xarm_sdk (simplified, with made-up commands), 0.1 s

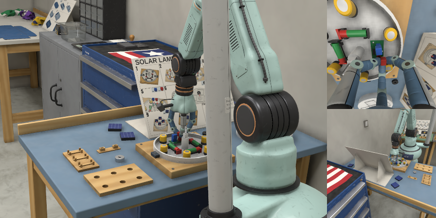R 390 -106 60, 5 -5 -100, 79 -61 7, 6, tips 0 -8 144, 13 11 146, -6 5 145. Base. Camera -664 842 655, 73 -60 -34, -62 -78 4
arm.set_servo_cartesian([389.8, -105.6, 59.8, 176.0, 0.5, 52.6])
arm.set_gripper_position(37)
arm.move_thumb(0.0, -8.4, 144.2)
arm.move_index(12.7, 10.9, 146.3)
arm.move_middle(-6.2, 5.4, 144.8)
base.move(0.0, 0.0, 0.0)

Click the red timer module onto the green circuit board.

arm.set_servo_cartesian([387.2, -105.1, 59.3, 175.0, -0.4, 53.3])
arm.set_gripper_position(0)
arm.move_thumb(0.0, -2.0, 140.2)
arm.move_index(-1.5, -0.5, 137.7)
arm.move_middle(5.7, -3.4, 137.0)
